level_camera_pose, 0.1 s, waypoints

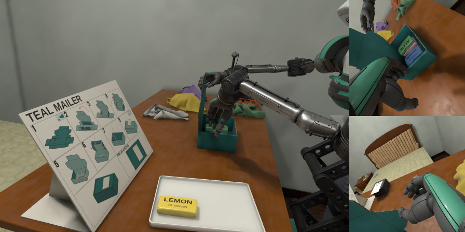R 167 233 1193, -52 42 -74, -82 0 57, 31, tips 15 24 124, 21 70 125, 4 70 125, -13 70 122, -27 72 110. L 170 316 802, -23 97 4, -18 0 -98, 61, tips 15 -9 125, 21 -85 126, 4 -85 125, -13 -86 121, -27 -88 109. Base. Camera 434, 2 32 95, 100 -5 0
R542558548448542426418500557031t500500500i500500500m500500500r500500500l500500500 L543579451477597504482500402061t500500500i500500500m500500500r500500500l500500500 B500500500

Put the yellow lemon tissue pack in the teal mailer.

R542558548448543426418499557031t500499500i500501500m500501500r500501500 L532580429469595504484499401061i500501500r500501500l500501500
